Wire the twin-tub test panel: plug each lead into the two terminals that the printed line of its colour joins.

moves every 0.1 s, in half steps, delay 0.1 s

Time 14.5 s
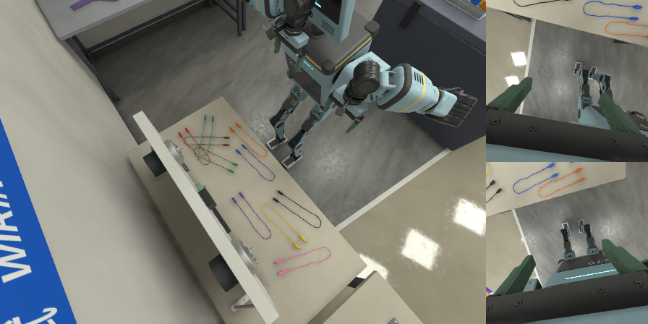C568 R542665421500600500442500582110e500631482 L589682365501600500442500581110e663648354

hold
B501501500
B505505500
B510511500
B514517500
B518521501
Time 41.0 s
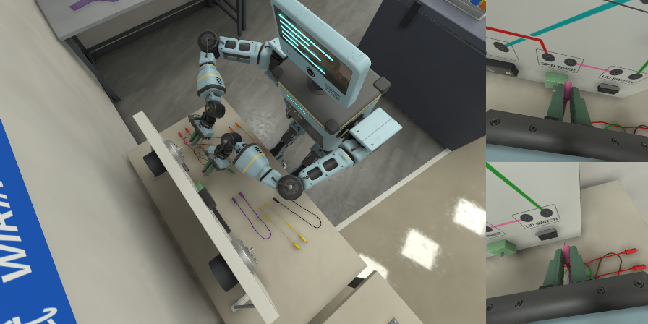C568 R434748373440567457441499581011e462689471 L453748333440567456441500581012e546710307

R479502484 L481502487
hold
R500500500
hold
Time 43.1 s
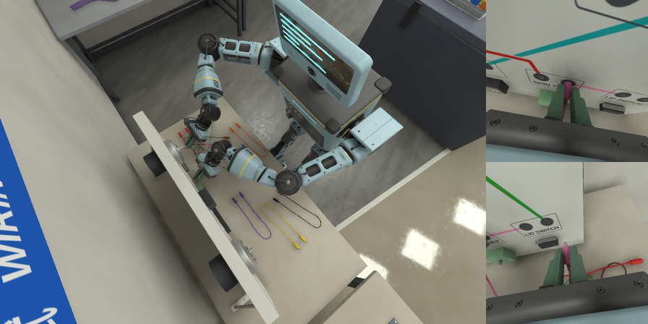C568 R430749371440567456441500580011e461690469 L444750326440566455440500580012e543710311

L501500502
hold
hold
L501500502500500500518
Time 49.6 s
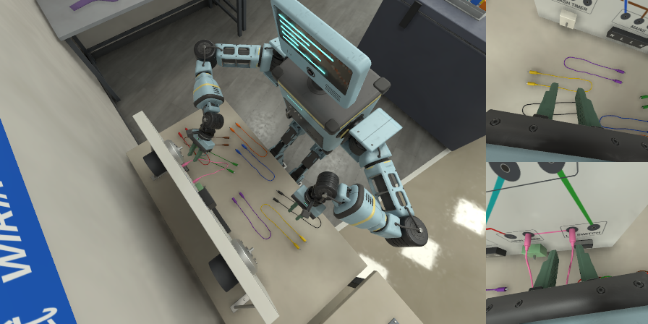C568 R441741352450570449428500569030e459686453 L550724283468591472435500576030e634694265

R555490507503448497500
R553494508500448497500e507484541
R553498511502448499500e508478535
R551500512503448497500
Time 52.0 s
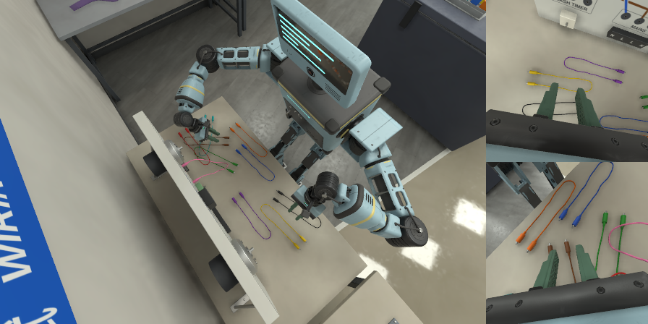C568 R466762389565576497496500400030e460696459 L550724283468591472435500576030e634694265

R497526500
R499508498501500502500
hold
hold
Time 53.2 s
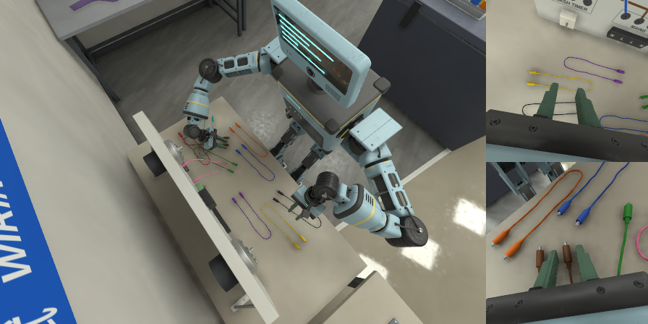C568 R476783390574567498498500400030e461709453 L550724283468591472435500576030e634694265

hold
hold
R500504500500500500470
hold
hold
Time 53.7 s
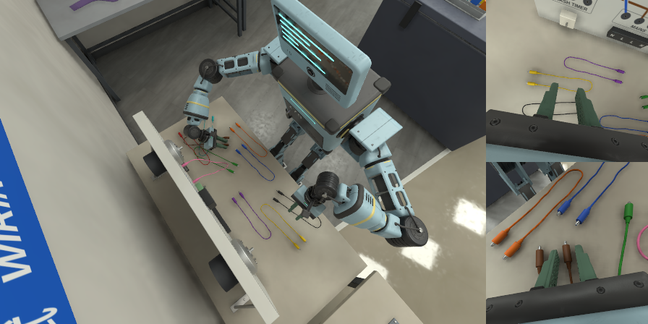C568 R476783390575567499498500400020e461710453 L550724283468591472435500576030e634694265

hold
hold
hold
R501474502 L498498501500500500504
R503442503501502502500 L499494506500500500507
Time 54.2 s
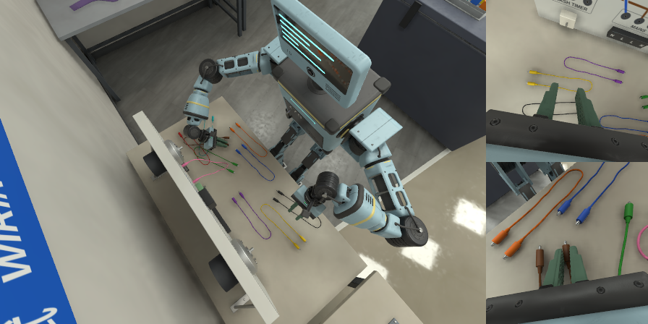C568 R476783390575567499498500400011e461710453 L550724283468591472435500576030e634694265

R501414504500512500500e496452545 L505492509503496497500
R502402506500522500500e498448558 L509494511505492493504
R501404504500534500500e506452573 L512494511508486491500
R500410503500544500500e513460582 L516496513511484488503
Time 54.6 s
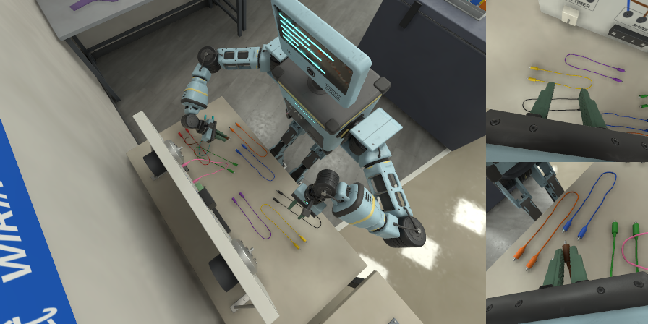C568 R476763390573567489486500401011e461701462 L551722285472592474432500573041e632694265

R498416504500550497500e521466586 L517498514513482487500
R495418504499552498500e527468584 L517498514514480489500
R493422501500552500500e531470578 L515496516514480489500
R491424502500550500500e533476571 L515498519515480487500e483488498
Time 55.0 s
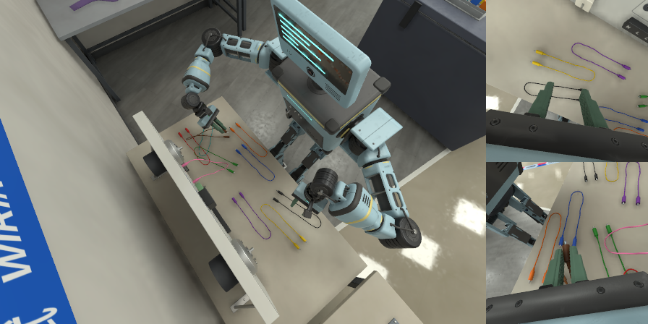C568 R475745391564567462450500414011e465693480 L555722288484597480422500562044e628693264

R488426502500550500500e536480566 L512498521517480489500e489482499
R487428503499552498500e537482560 L509496524517480489500e486486499
R486428501499552498500 L507496525517480489500e487486497
R483428501502552499500 L504498527518480490500e489484499
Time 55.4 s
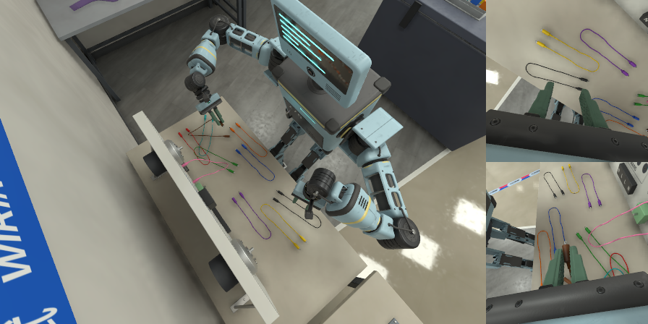C568 R473728392545567440420500440011e473688495 L557721293495599491413500549044e625690264

R481426502502552499500 L503496529519478492500e487490500
R478426502500552500500 L500496531521478491500e487500497
R474426503500552500500 L495496532522478492500e486500499
R473424504500552500500 L489496534522476492500
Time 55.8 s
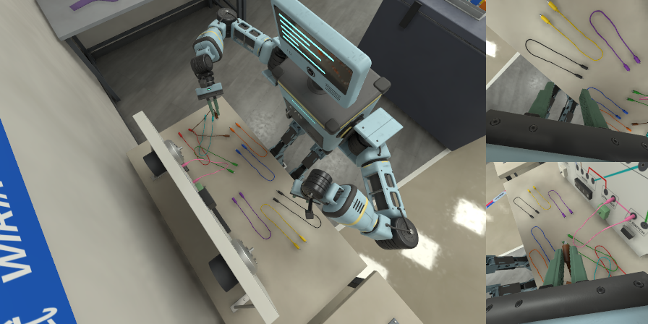C568 R468712392518567428403500475011e480685504 L558720300502600505406500534044e622688263

R471422503500552500500 L486496537523474494500
R468420503500552500500 L482496541525474495500
R466418499502550499500 L476496540526474497500
R463412499502548499500 L469496541526474497500
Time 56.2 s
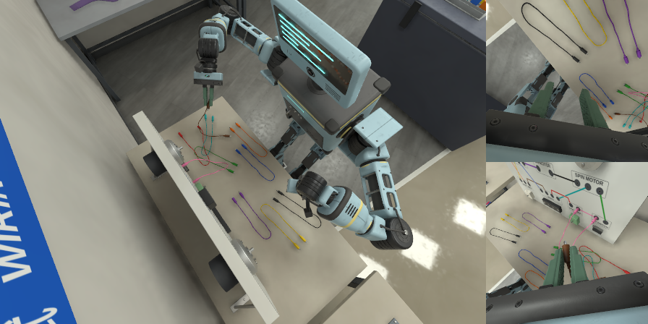C568 R462694393489567426401500514011e482683506 L554719308504597524401500515044e618689263

R460406499500540500500 L465496542526474500500
R460404499500532500500e482452466 L459494541526472500500
R461402496500518500500 L455494540527472501500
R460402492 L448494537527474504500
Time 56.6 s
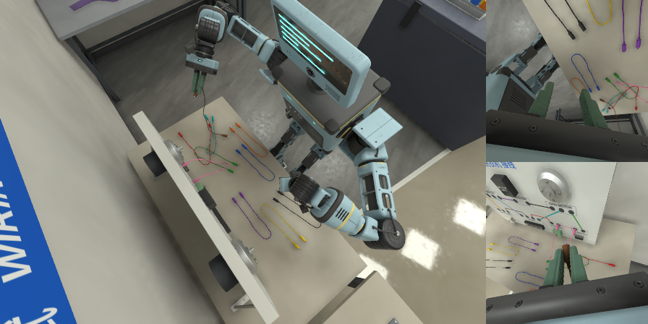C568 R453673393470567432408500540011e477674499 L546718318498591542400500494044e614691263

R457402489 L440494537525474505500
R457402489 L434494536525474505500
R457402489e491446448 L427494537525474505500
R460402486e497440446 L422494538522476508500
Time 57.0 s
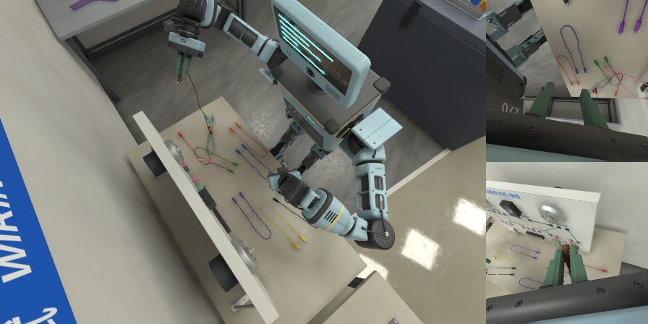C568 R444651391470567432409500541011e473664488 L532717326485580558403500474044e608695264

R459402485e494448435 L419498543514484507500
R462402485e494452427 L419500546505492503500
R467406488 L425502544
R480410491 L437504536
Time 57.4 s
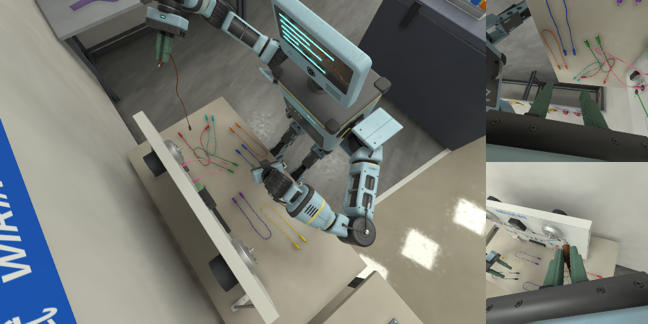C568 R435630388470567432409500540011e472651474 L514716335477575562407500464044e595697266

R502420490 L453504528
R523432484 L462504520
R540448473 L467504517e469494513
R553460464 L467504517
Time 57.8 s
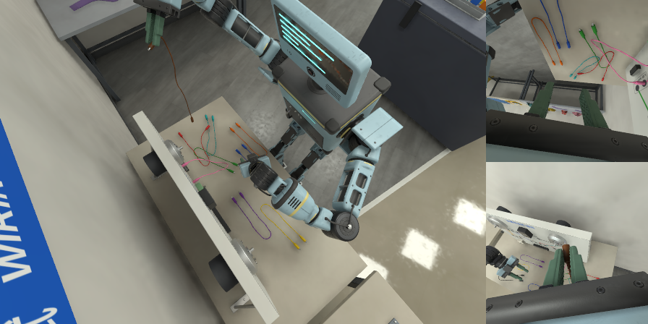C568 R437613385470567432409500541011e476640461 L504717341477575562407500465044e582697271

R561472461 L468504518
R562484459e515480487 L470504517
R562494459e514484491 L473506517
R565498460e506492482 L474508519
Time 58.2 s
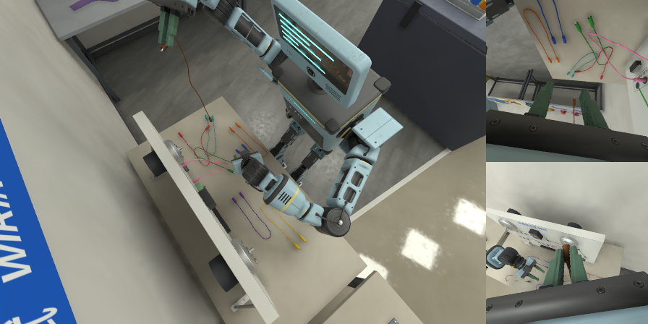C568 R450608376469567432409500541011e480634456 L497718345476575562407500465044e576697274

R562500459e501498473 L476508517
R562500459 L479506515
R562502459 L484510515
R564500458 L487508516
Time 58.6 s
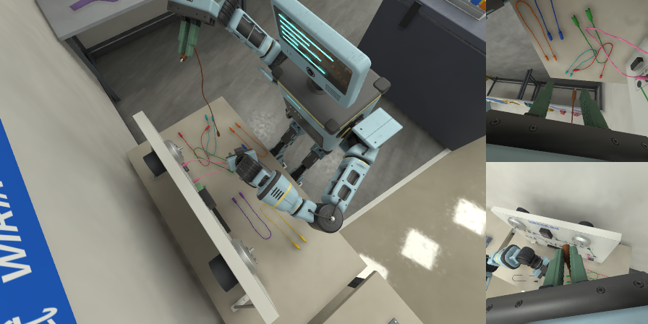C568 R464608366470567432409500541011e481632451 L492720349476575562407500464044e570697277

R562500459 L492506512
R559500462 L494506508
R546500470
R529500482e504498479
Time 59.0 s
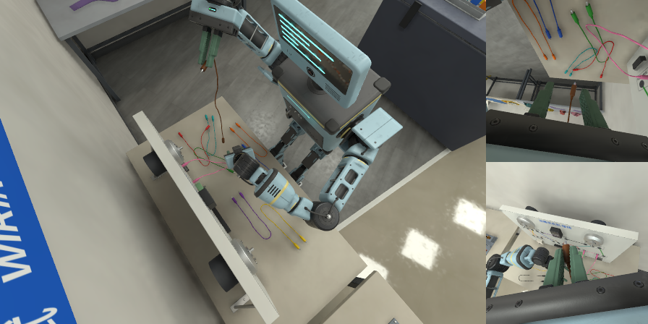C568 R477608358470567432409500541011e484629445 L490721351476575562407500464044e568698279

R514500491e499502486
Re499502493
hold
hold
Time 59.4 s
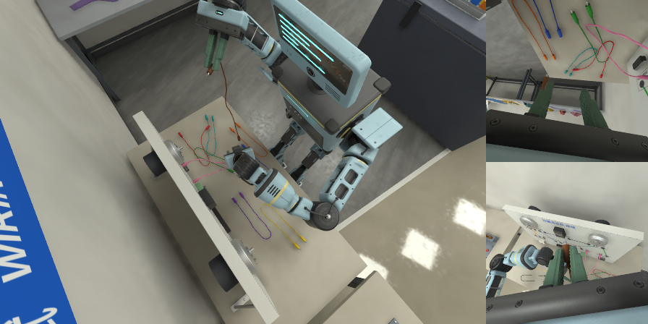C568 R480608356470567432409500541011e485629442 L490722351476575562407500464044e568698279

hold
hold
hold
hold
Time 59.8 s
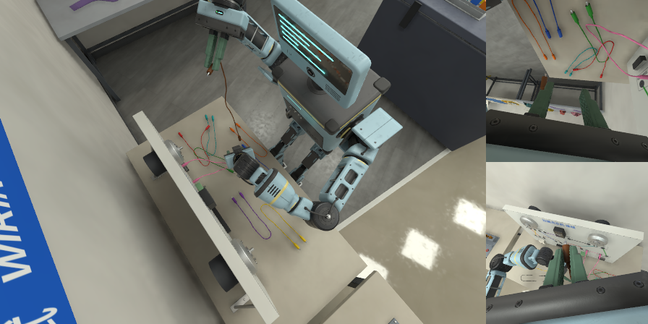C568 R480608356470567432409500541011e485629442 L490721351476575562407500464044e568698279

hold
hold
hold
hold
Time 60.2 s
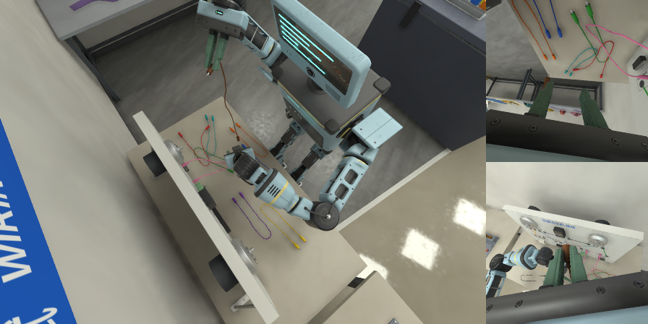C568 R480608356470567432409500541011e485629442 L490721351476575562407500464044e568698279

hold
hold
hold
hold
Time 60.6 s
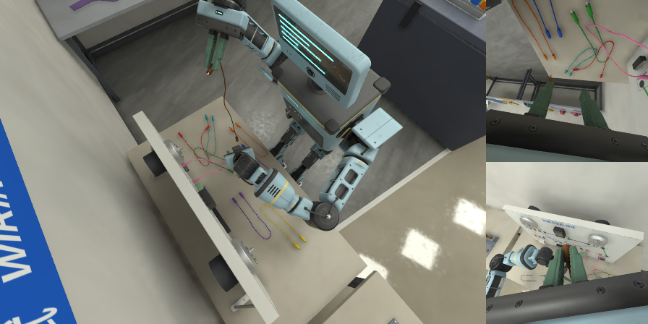C568 R480608356470567432409500541011e485629442 L490721351476575562407500464044e568698279

hold
hold
hold
hold
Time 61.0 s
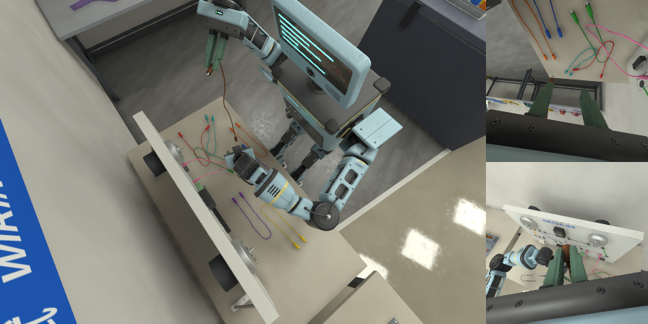C568 R480608356470567432409500541011e485629442 L490721351476575562407500464044e568698279

hold
hold
hold
hold
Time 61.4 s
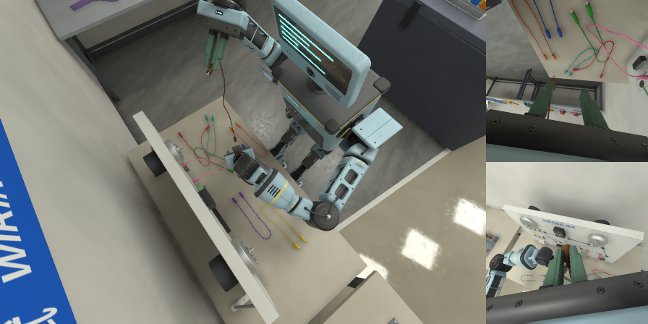C568 R480608356470567432409500541011e485629442 L490721351476575562407500464044e568698279

hold
hold
hold
hold
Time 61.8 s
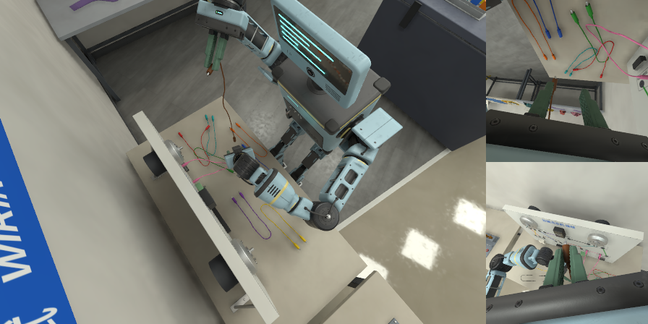C568 R480608356470567432409500541011e485629442 L490721351476575562407500464044e568698279

hold
hold
hold
hold
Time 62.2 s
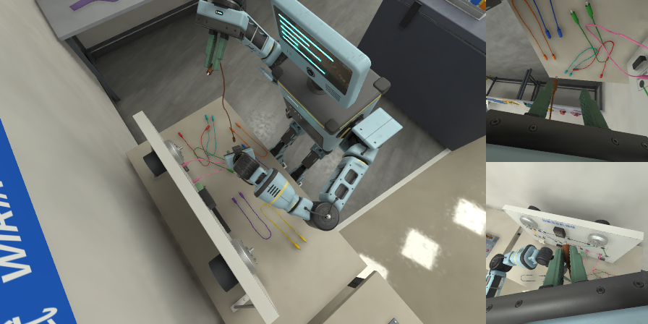C568 R480608356470567432409500541011e485629442 L490721351476575562407500464044e568698279

hold
hold
hold
hold
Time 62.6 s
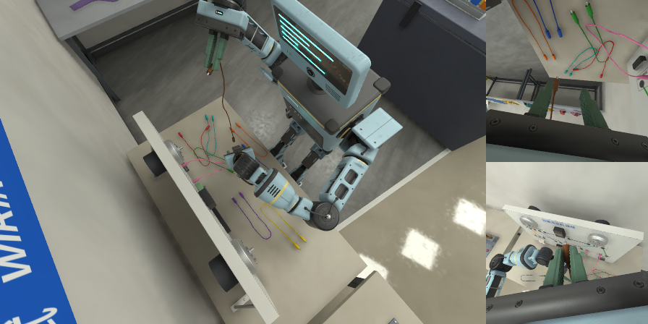C568 R480608356470567432409500541011e485629442 L490721351476575562407500464044e568698279

hold
hold
hold
L501520523
L501538548
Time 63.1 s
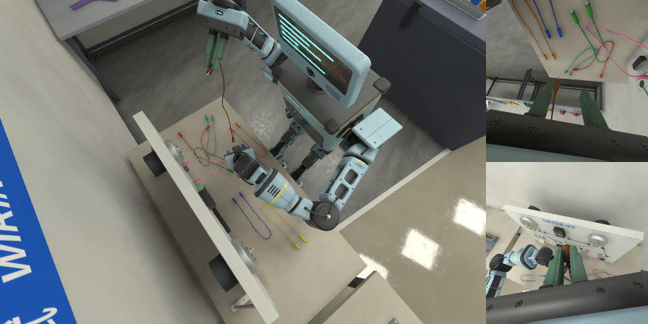C568 R480608356470567432409500541011e485629442 L490723353476575562407500464044e567699280

L499540568
L496532573
L493520560e472502526
L492508540e478496518
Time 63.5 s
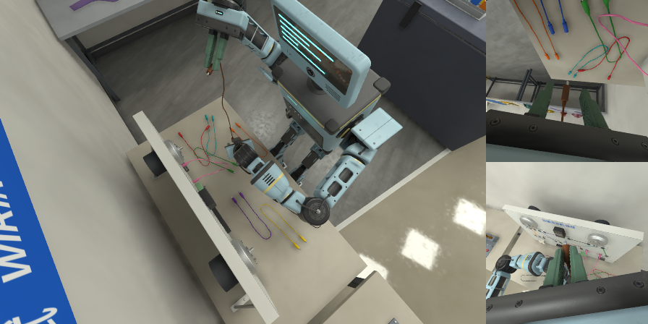C568 R480608356470567432409500541011e485629442 L490730367477575562406500465044e562702284

L494502518e489498509
Le497502503
hold
hold
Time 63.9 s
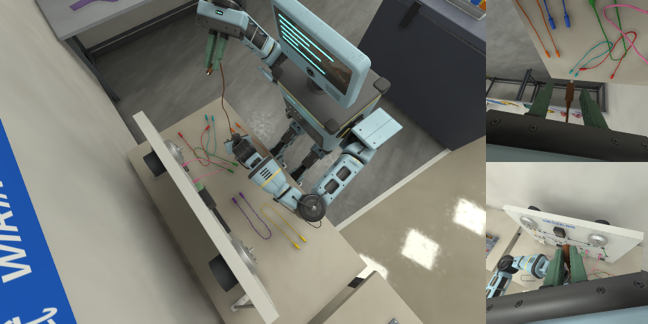C568 R480608356470567432409500541011e485629442 L489730370476575562407500464044e559701286

hold
hold
hold
L500500500502500499460
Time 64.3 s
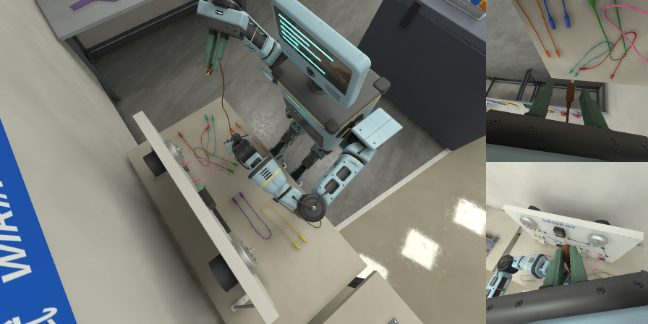C568 R480608356470567432409500541011e485629442 L489730370476575562407500464044e559701286

L500500500502500499460
L500500500500500500460
L500500500498500501473
hold
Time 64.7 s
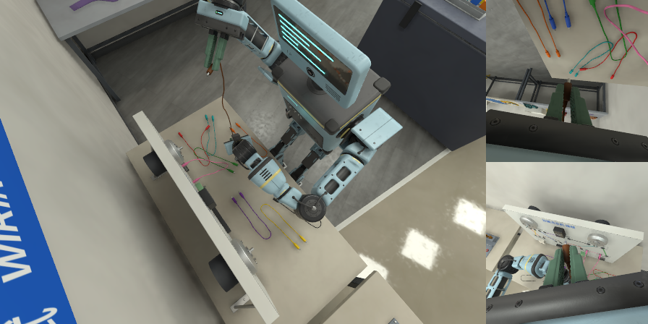C568 R480608356470567432409500541011e485629442 L489730370476574562407500464012e560702286

hold
hold
hold
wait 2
B503505501
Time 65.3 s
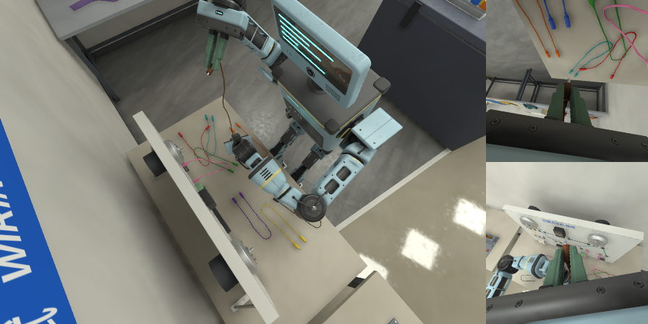C568 R480608356470567432409500541011e485629442 L489730370476575562407500464012e560701286

B508513501
L502500496 B512521502
B515526503
B517528503
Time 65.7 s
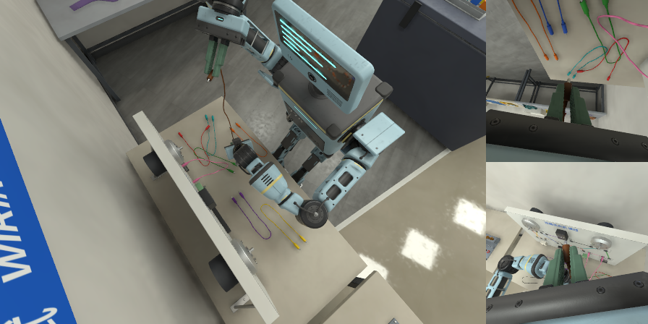C568 R481608348470567432408500540011e485629436 L490730363476575562407500464012e560701281

B516526503
B513521503
B508513502
B503505500
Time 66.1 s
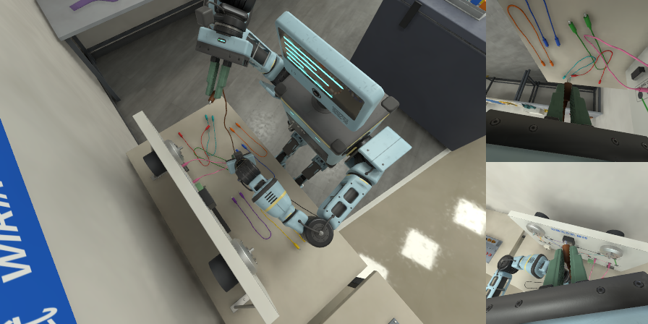C568 R483608334471567432408500539011e486629422 L491730348475574562407500463012e563701267

L499500506500500500500
hold
hold
hold
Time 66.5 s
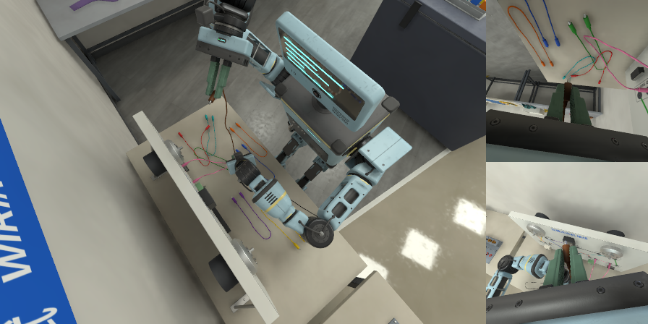C568 R482608335471567432408500540011e486629420 L491730349475574562407500463012e563702266

hold
hold
hold
R494528508 L505486488
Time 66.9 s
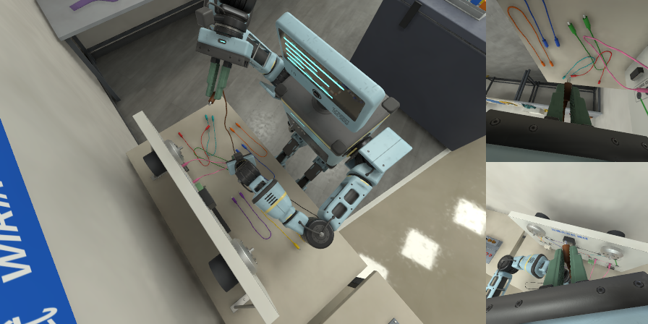C568 R483608334471567432408500540011e486629420 L491730348475574562407500463012e563702265

R490558513 L513474471499502498500
R493582511 L524476460492508496500
R500596503e459546536 L536484452483514496500
R505604496e464546532 L544492446476520493500
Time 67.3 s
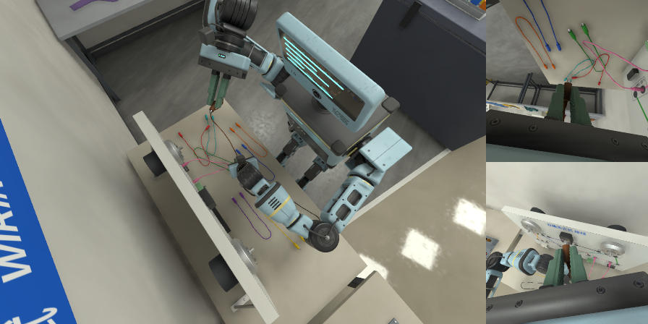C568 R481622336470567432408500540011e479636426 L495726342479577560406500467012e566699263

R508602491e469544523 L547500441472522492500
R510602487e473542514 L546508439472524492500
R511598485 L543510436472524494500
R513598484 L540512436471524496500
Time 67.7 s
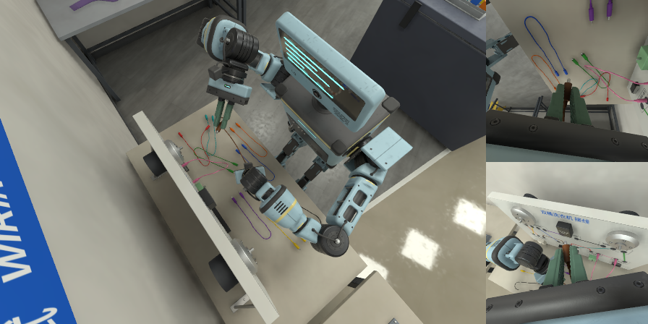C568 R483644334471567432408500540011e472646431 L505726329492589546401500483012e570692259

R513596481 L539514434471524496500
R513592479e485530494 L535514435472524497500
R515592477e488526489 L531516433472524500500
R514592476500502500500 L530516432470522501500
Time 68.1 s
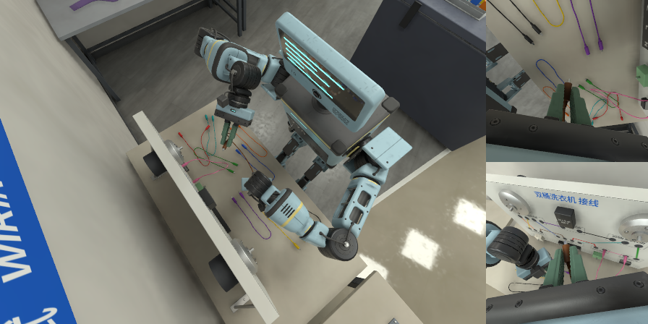C568 R486666329471567432408500540011e468653431 L513729314500597526400500502012e574689256

R514588476500504500500 L528516433471522503500e527480486
R513586474500508500500 L524516434471524503500
R513584474500510500500 L519518435473524504500
R513582474500512500500 L516518438472522507500
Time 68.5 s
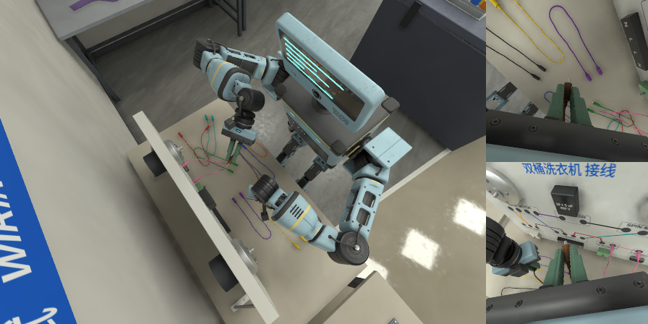C568 R489685324468567433410500543011e465660425 L519733299501600504402500520012e580685252

R511582473500512500500e498522450 L516518438472522507500
R510580471500512500500 L512518439472524507500
R510578471500512500500 L507518442472524510500
R509578470500514500500 L504520445473524512500
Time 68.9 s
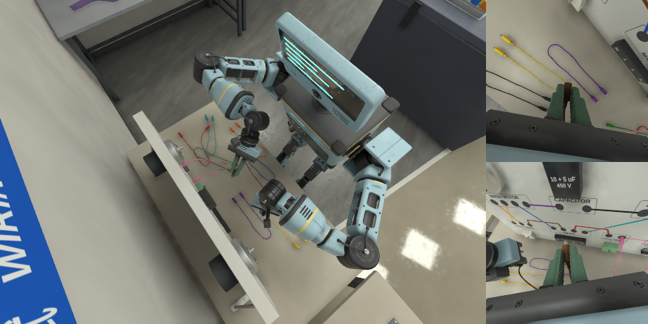C568 R492706317461567437415500553011e465667411 L522738284492598481408500539012e589685249

R509574470498516501500e507532440 L501518448475524513500
R507572468498516501500e512534439 L499518452476524515500
R506570467500516500500e515538439 L498518453476524515500
R503570466500516500500e517538442 L494520455477522516500
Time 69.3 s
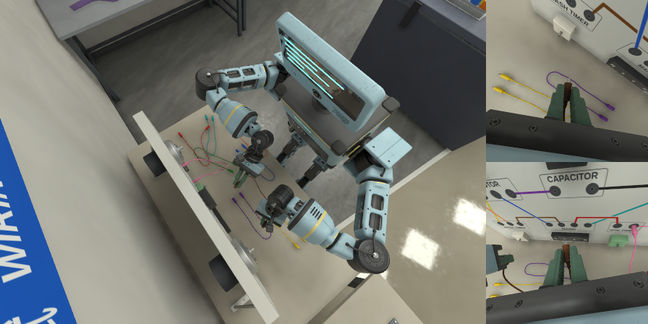C568 R493720311454567441421500561011e466673400 L522741274479592468416500554012e595686247

R502564465500516500500 L490518459478522518500
R499564464500516500500 L488518463477524519500
R497560461500516500500 L486516467477524519500
R493558459500516500500 L480516470480524519500e532512495
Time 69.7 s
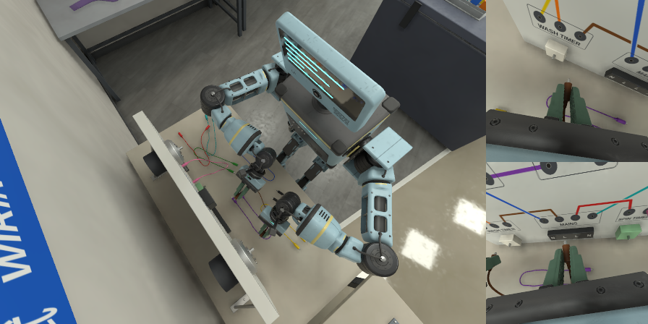C568 R494735303447567448429500571011e470682388 L520745265460581458427500568012e603689245

R487554456500518500500e527532454 L475516469481522521500
R478548451500516500500e528528459 L469514466485520520500
R468538446500512500500e526526466 L467514463489516515500
R465526457e518518478 L467508463
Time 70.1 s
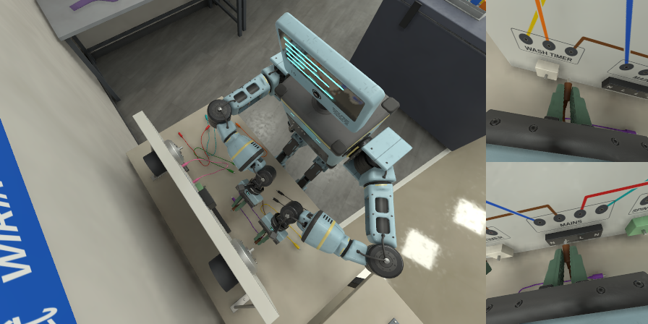C568 R490746292441567455439500579011e476690378 L514749258443569456439500579012e609693244

R469512468 L470504470
R480502482 L482500484
R493500495
hold
